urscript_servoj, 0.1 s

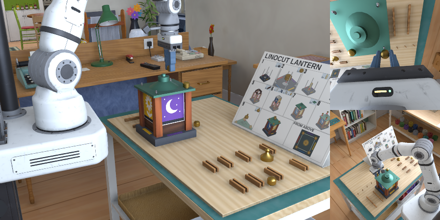R joints -25 20 113 0 47 -159, 482 197 1059, 0 0 -100, -6 100 0, 24. Torso joints 572. Base. Camera -30 -1060 1368, 34 88 -33, 93 -37 -3
servoj([-0.4368, 0.3415, 1.9769, -0.0007, 0.8270, -2.7669])
rq_move(200)
set_torso([0.572])
set_base([0.000, 0.000, 0.0000])

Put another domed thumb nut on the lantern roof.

servoj([-0.4335, 0.3581, 2.0021, 0.0009, 0.7817, -2.8199])
rq_move(223)
